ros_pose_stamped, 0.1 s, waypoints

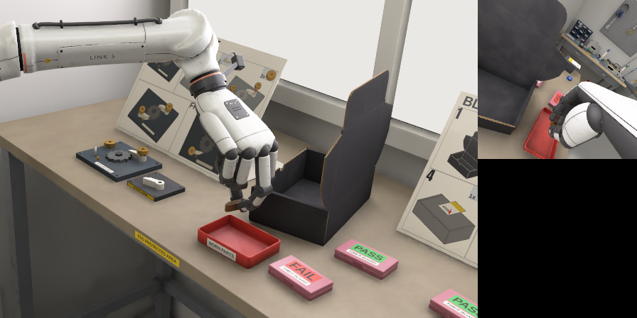R 695 -444 98, 1 0 -100, 0 -100 0, 7, tips 21 52 176, 33 80 177, 9 81 178, -14 61 79, -31 60 72. Camera -79 -1116 625, 68 61 -41, 69 -72 7
pose: {position: {x: 0.6950, y: -0.4437, z: 0.0977}, orientation: {x: -1.000, y: 0.001, z: -0.004, w: 0.001}}
gripper: {position: 0.0069}
thumb: {thumb_x: 0.0215, thumb_y: 0.0520, thumb_z: 0.1762}
index: {index_x: 0.0332, index_y: 0.0796, index_z: 0.1775}
middle: {middle_x: 0.0085, middle_y: 0.0807, middle_z: 0.1779}
ring: {ring_x: -0.0142, ring_y: 0.0612, ring_z: 0.0795}
little: {little_x: -0.0313, little_y: 0.0599, little_z: 0.0724}

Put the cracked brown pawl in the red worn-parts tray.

pose: {position: {x: 0.6952, y: -0.4533, z: 0.0783}, orientation: {x: -1.000, y: 0.005, z: -0.002, w: -0.003}}
gripper: {position: 0.0000}
thumb: {thumb_x: 0.0220, thumb_y: 0.0653, thumb_z: 0.1715}
index: {index_x: 0.0317, index_y: 0.0730, index_z: 0.1750}
middle: {middle_x: 0.0082, middle_y: 0.0738, middle_z: 0.1750}
ring: {ring_x: -0.0144, ring_y: 0.0616, ring_z: 0.0791}
little: {little_x: -0.0304, little_y: 0.0589, little_z: 0.0730}
